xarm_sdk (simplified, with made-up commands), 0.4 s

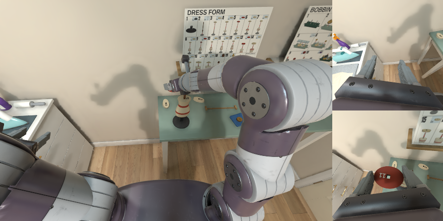R 533 -65 365, 71 28 -65, 36 -93 0, 78. L 284 440 370, 83 14 -54, -8 -93 -37, 61. Base. Camera 17 -2 804, 63 -3 -77, -4 -100 0
right.set_servo_cartesian([532.7, -64.5, 364.8, 179.8, -49.5, 21.4])
right.set_gripper_position(702)
left.set_servo_cartesian([283.8, 440.0, 370.0, -145.7, -49.5, -32.2])
left.set_gripper_position(553)
base.move(0.0, 0.0, 0.0)

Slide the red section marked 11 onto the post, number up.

right.set_servo_cartesian([562.9, -119.2, 362.5, 180.6, -49.7, 20.8])
right.set_gripper_position(670)
left.set_servo_cartesian([284.1, 439.7, 370.0, -145.6, -49.5, -32.2])
base.move(-0.1, 0.1, 0.0)
